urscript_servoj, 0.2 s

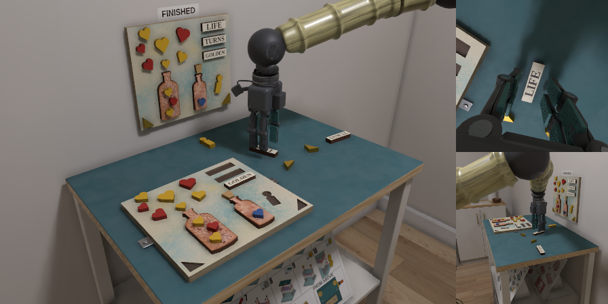R joints 120 35 61 106 -69 -74 -129, 715 -98 43, 0 0 -100, 19 -98 0, 42. Torso joints 461. Base. Camera 156 582 477, 63 -62 -47, -71 -70 -2
servoj([2.0924, 0.6055, 1.0633, 1.8485, -1.2063, -1.2892, -2.2524])
rq_move(160)
set_torso([0.461])
set_base([0.000, 0.000, 0.0000])

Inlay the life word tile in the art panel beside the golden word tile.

servoj([2.0836, 0.6034, 1.0512, 1.8528, -1.2165, -1.2722, -2.2422])
rq_move(169)
